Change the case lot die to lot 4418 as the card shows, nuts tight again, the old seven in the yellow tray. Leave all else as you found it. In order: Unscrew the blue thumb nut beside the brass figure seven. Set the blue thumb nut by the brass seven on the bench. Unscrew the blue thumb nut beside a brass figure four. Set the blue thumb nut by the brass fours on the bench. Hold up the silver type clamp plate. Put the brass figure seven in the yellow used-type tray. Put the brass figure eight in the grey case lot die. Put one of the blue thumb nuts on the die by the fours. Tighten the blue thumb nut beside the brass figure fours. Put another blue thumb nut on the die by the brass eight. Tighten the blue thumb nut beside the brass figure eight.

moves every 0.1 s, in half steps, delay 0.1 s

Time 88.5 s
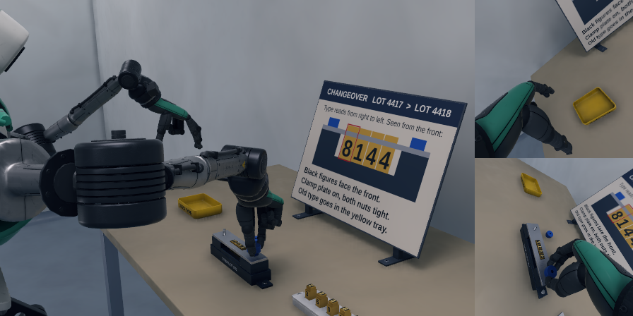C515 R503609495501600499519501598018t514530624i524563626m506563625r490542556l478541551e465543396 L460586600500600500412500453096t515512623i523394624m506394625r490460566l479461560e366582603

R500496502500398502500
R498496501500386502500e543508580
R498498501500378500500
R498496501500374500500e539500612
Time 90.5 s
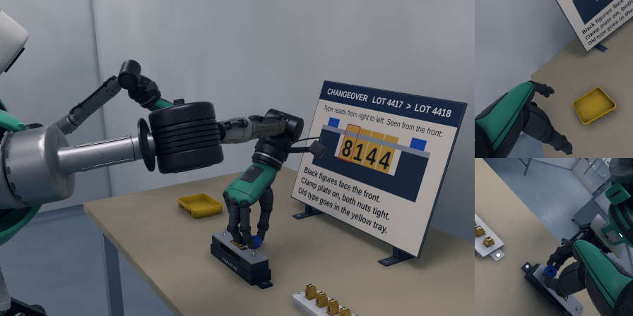C515 R503605495500600500426500433017t516530624i525563626m506562625r490543556l478542551e479544445 L459586600500600499412500453096t515512623i523394624m506394625r490460566l479461560e366582603

R515492506500584500500e502504484
R524494512502604500500
R533498516502614500500
R537504517502614500500e501512453
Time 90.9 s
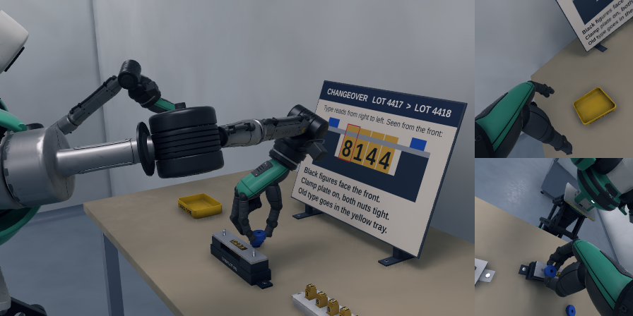C515 R506603497500600500401500487017t516530624i525563626m506562625r490543556l478542551e479544442 L459586600500600499412500453096t515512623i523394624m506394625r490460566l479461560e366582603

R539506519502614500500e499504444
R541508520502616500500e495500433
R539510519502616500500e493500426
R537514517502616500500e488498421
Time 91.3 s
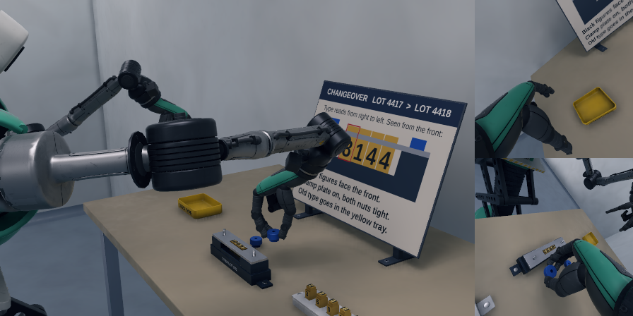C515 R514605501500600499421501561017t516530624i525563626m506562625r490543556l478542551e479546432 L459586600500600499412500453096t515512623i523394624m506394625r490460566l479461560e366582603

R531526516504616499500e484494420
R524538512504614499500e482490428
R513550507502602499500e482486444
R503558503502586499500e487484466
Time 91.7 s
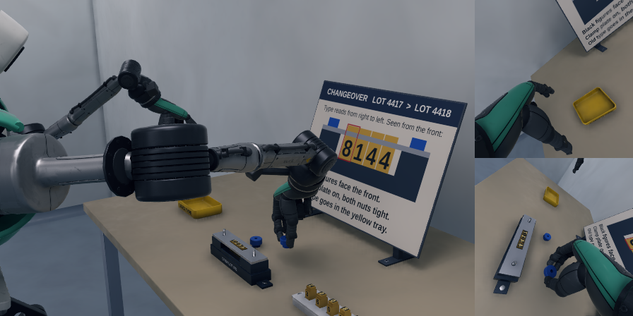C515 R520611504499600499488501599017t516530624i525563626m506562625r490543556l478542551e476545418 L459586600500600499412500453096t515512623i523394624m506394625r490460566l479461560e366582603

R500550502502566499500e490486479
R498540501502548499500e493492486
R498526501502532499500e497500493
R498516500502520499500
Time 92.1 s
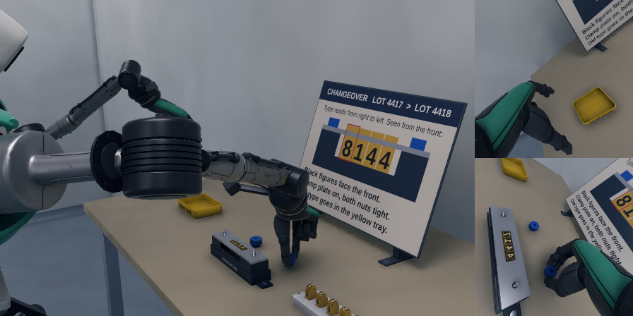C515 R520621504499600499530501595017t516530624i525563626m506562625r490543556l478542551e474543413 L459586600500600499412499453096t515512623i523394624m506394625r490460566l479461560e366582603

hold
hold
R500502500
hold
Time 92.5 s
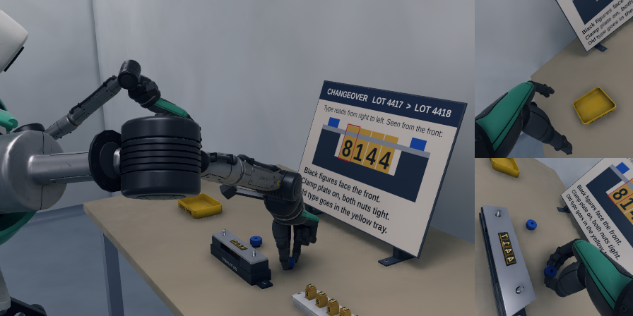C515 R520622504500600500536500593017t516530624i525563626m506562625r490543556l478542551e474542413 L459586600500600499412500453096t515512623i523394624m506394625r490460566l479461560e366582603

hold
Rt501515496i498491497m500494498 Lt500495501i500509501m500506500
Rt500501500i500499500m500499500e500508498 Lt500489501i500514501m500511500
Rt500499500i500501500m500501500 Lt500489501i501514500m500512500
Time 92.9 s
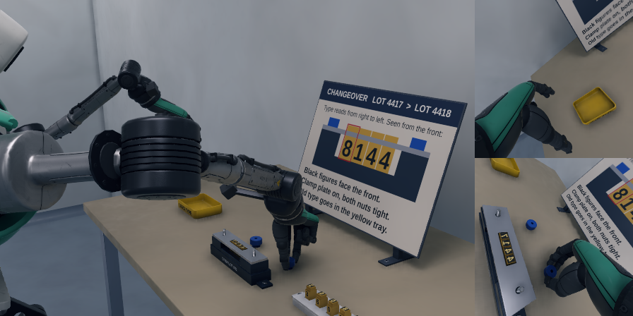C515 R520622504500600500536500593018t516529624i525563626m506562625r490543556l478542551e474542413 L459586600500600499412500453095t515509624i523400625m506397625r490460566l479461560e366582603

Rt500499500i500502500m500502500 Lt500487500i501511500m500512500
Rt500499500i500502500m500502500 Lt500488500i500512500m500512500
Rt500498500i500502500m500503500 Lt500488500i500506500m500512500
Rt500492499i499509499m500509499r500499504l501498502 Lt500494500i500505500m500505500
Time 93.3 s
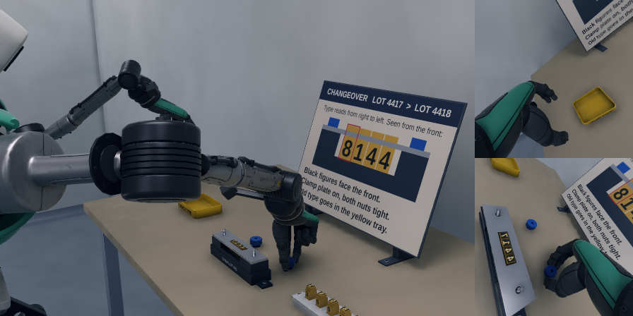C515 R520622504500600500536500593023t516527625i525566626m506565625r490543556l478542551e474543412 L459586600500600499412500453063t515493624i524417625m506413625r490460566l479461560e366582603

Rt499493500m500508500l500499503 Lt500496500i500503500m500505500
Ri499506499r500498507l501498506 Lt499500500i500501500m500501500
Rl500499504 Lt500489499i499505500m500506499r500500498l500500498
Rr500500503 Lt500499500i500501500m500502500r500500499l500500499
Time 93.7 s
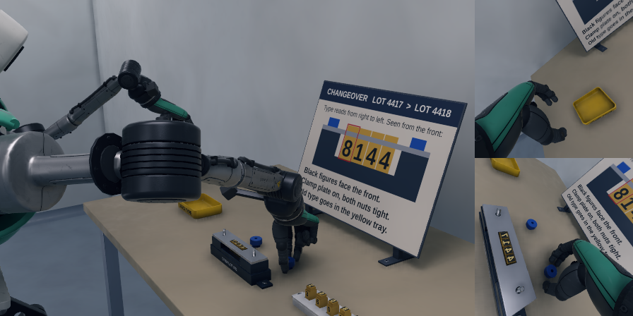C515 R520623504500600500536500593038t515520624i524574625m506573625r490541562l478540556e474543412 L459586600500600499412500453054t515488624i524420625m506419625r490460566l479461560e366582603

Ri500499500r500500502l500500502 Lt501492500i500505500m500505500
Rt500501500r500500502 Lt500503500i500498500m500499500r500500501l500500501
Re500506498 Lt500502500i500498500
R500494500r500500502l501500501 L502500490
R498488500 L510502476
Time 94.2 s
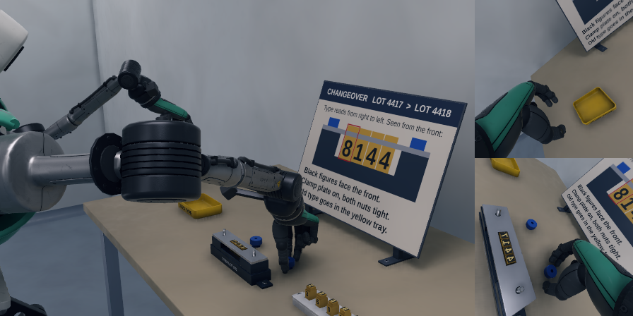C515 R520622504500600500536500593038t515520625i524573625m506573625r490541565l478540558e474544412 L459586600500600499412500453048t515484624i523421625m506422625r490460566l478461560e366582603

R500478500 L519504453
R500472498l500500501 L526508432
R500460498 L535512414
R501444496 L543514397
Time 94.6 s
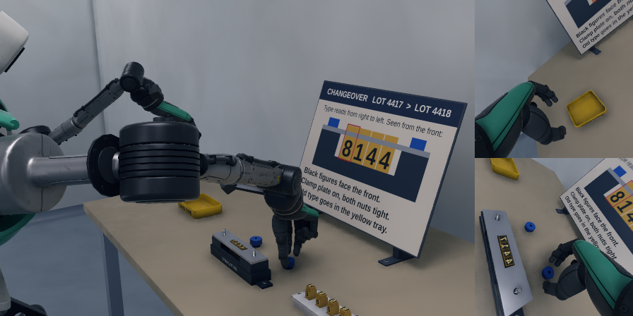C515 R520619504500600500536500593037t515520625i524573625m506573625r490541566l479539559e474543411 L463587592500600499412499453050t515485624i523421625m506421625r490460566l478461560e371584601

R505434479 L547516386e574510466
R513428454 L549514380
R521436427 L547514380
R526456407 L547514378
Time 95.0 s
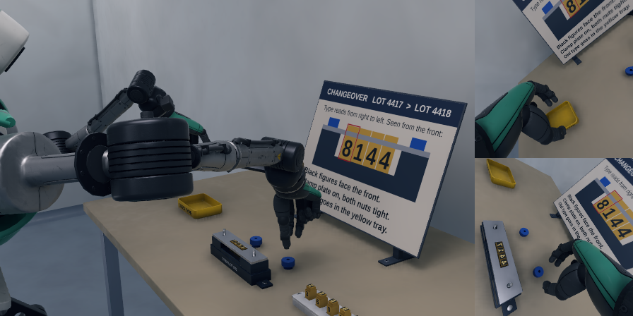C515 R522607500500600500536499593037t515520625i524573625m506573625r490541566l478539560e471541406 L471590570500600500412500453050t515485624i523421625m506421625r490460566l478461560e385586594

R531472396 L549514380
R533478393e466516451 L548516382
R531482404e472508461 L548518382e568490436
R524484423 L548522382e565466450
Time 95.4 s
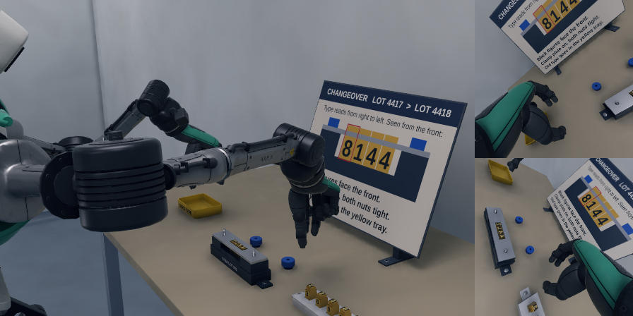C515 R527599480500600501536499593037t515520625i524573625m506573625r490541566l478539560e464544394 L481593546499600500412499453050t515485624i523421625m506421625r490460566l478461560e401587582

R515490444 L546530383e561444461
R511492463 L545538387e556434462
R507494479 L540540400e546456451
L533536421e535484447
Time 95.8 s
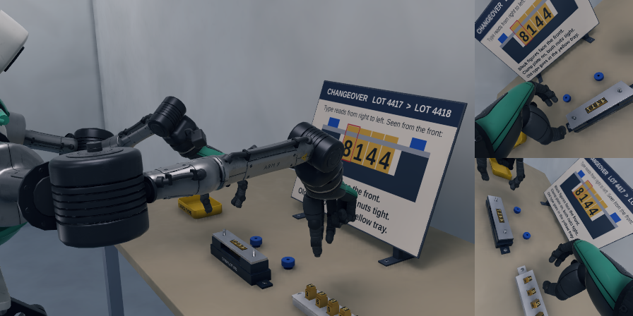C515 R531597468500600501536499593037t515520625i524573625m506573625r490541566l478539560e461545390 L490599522499600501412500453050t515485624i523421625m506421625r490460566l478461560e414578572

L524526442e523500454
L515516462
L509508478
hold
